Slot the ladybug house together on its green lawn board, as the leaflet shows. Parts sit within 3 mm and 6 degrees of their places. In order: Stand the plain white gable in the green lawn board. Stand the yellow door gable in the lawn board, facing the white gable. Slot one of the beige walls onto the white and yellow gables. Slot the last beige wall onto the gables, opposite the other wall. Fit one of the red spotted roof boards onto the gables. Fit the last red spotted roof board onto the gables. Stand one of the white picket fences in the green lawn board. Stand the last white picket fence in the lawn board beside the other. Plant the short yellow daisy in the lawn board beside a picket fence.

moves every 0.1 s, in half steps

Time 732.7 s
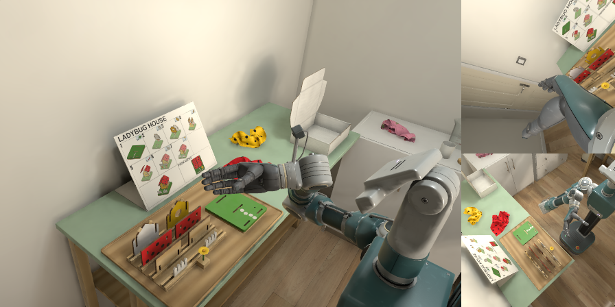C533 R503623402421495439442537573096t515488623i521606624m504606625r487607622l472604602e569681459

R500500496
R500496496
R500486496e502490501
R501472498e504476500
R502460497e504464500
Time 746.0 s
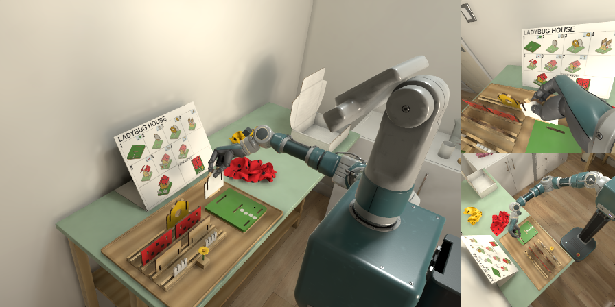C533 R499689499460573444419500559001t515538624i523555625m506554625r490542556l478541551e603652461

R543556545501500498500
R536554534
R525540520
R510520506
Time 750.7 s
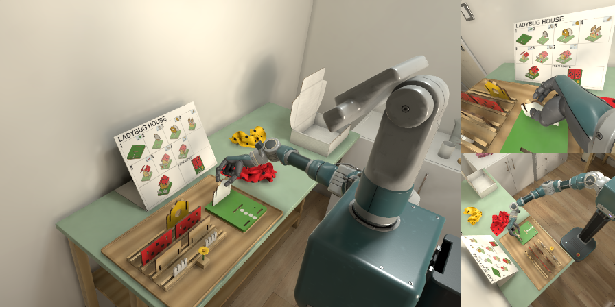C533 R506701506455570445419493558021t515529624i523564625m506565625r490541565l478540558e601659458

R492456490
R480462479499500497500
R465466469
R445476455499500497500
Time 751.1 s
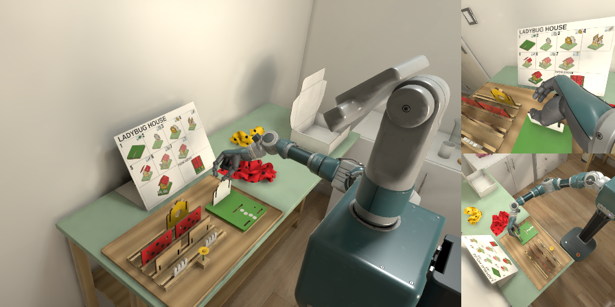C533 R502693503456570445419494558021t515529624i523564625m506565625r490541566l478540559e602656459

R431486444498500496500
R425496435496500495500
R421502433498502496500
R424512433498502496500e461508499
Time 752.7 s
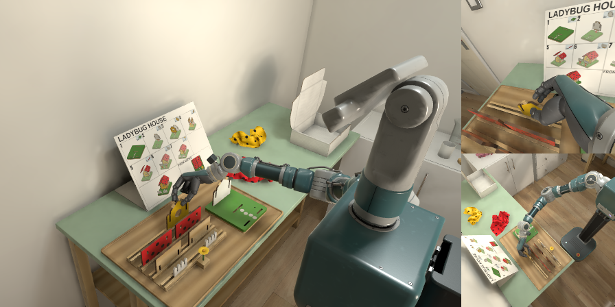C533 R470702474459571442419501559018t516531624i523563625m506564625r490541566l478540559e585663456

R493514484t500507498i500496499m500497499r500500498l501500499
R495508490t499500500i501500500m500500501r500499500l501499500
Rt500506499i500497500m500498500r500500499l501500499
Rt500497502i500501501m500500501r500500501l500500501
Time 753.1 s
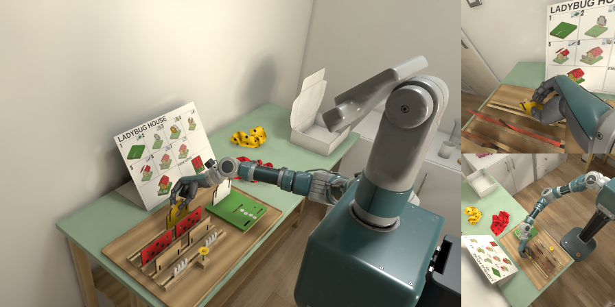C533 R468704473459571443419501559014t515533623i524562625m506563625r490540566l479539559e585664455

Rt500501500i499499500m500498500r499500500l499500500
Rt500498501i500498500r500500501l500500501
Rt500504500i500495500m500495500
hold
Rt500504500i500495500m500495500
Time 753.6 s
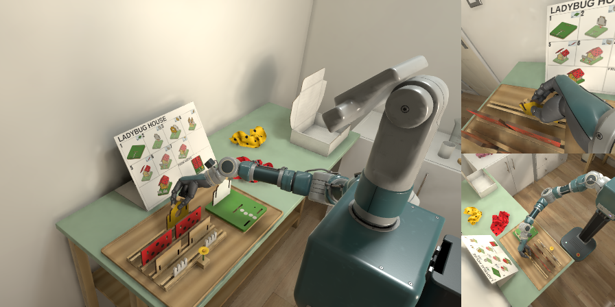C533 R468704473459571443419501559007t515536624i524557625m506558625r490540566l479539560e585664455

Rt500504500i500495500m500495500
Rt500504500i500494500m500495500
Rt500501500i500498500m500499500
Rt501508497i499497498m499497498r500500499l500500499
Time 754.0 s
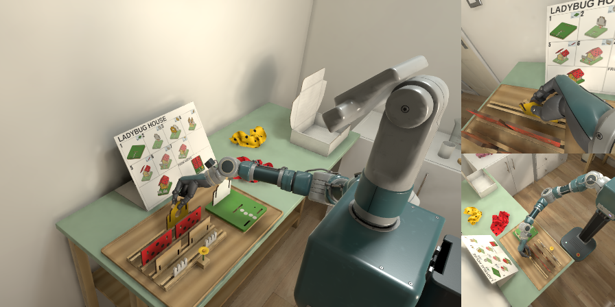C533 R468704473459571443419501559003t515536625i524554626m507555626r490540566l479539560e585664455

Rt501515494i498494496m499495496r500500497l500500497
Rt502518493i498492496m499493496l501500497
Rr500500497
Ri498491497m500492497r500500497l501501498
Rl500500498
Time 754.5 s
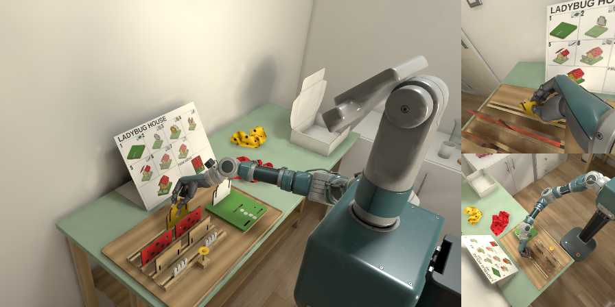C533 R468704473459571443419501559001t515538624i524554625m506554625r490540562l479540556e585664455

Rr500500497l500500498
R502494497r500500497l500500498
R504476498
R505452499m499493496r500501497l500501498
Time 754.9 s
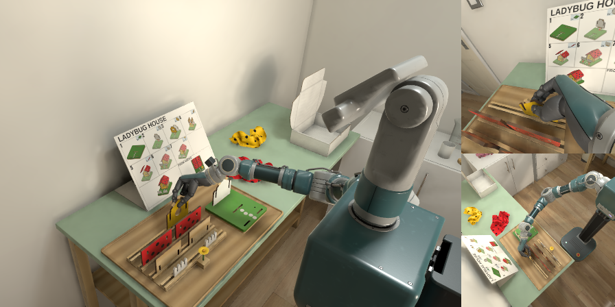C533 R469701473459571443419501559001t515538624i524554625m507554625r491540559l479540554e585663456

R515434502
R526426507
R544426515r499501499l500501498
R562430521502500501500e557460521
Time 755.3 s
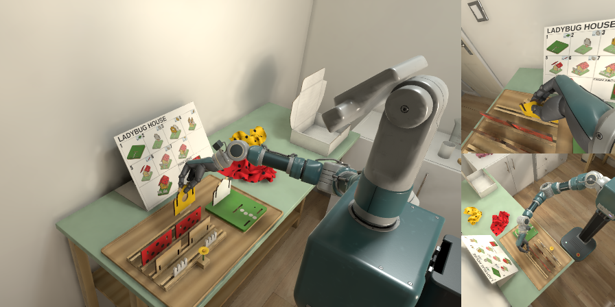C533 R475686476458571443420501559001t515538624i524554625m506554625r490541557l479541552e592657460

R581446528503500499500
R594466534r500501499
R600488535
R602506536501500498500
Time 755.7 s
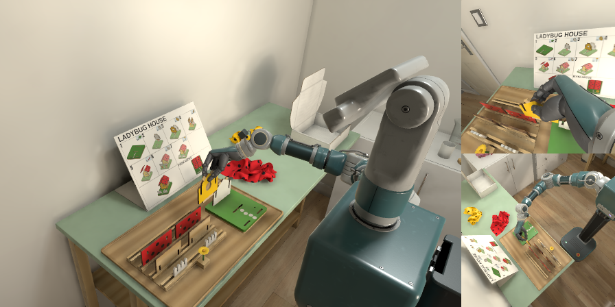C533 R496681483458572444420500560001t515538624i524554625m506554625r490542556l478542551e608649461

R599522537503500499500
R595534537
R585546533
R572556528501500498500
